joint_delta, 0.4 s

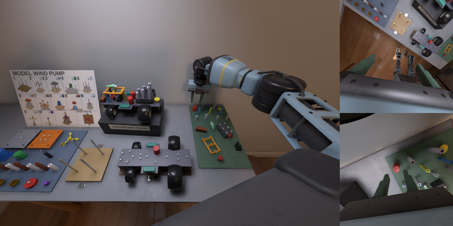R joints 110 34 -90 49 -91 84 -135, 656 -361 88, -1 0 -100, -50 -87 0, 38. L joints 158 46 -84 105 -50 114 -110, 367 225 464, 0 0 -100, 0 -100 0, 110. Torso joints 408. Base. Head -20 45. Camera 189 -28 536, 66 -24 -71, -34 -94 0

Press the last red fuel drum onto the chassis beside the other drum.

R477485498469494474484500
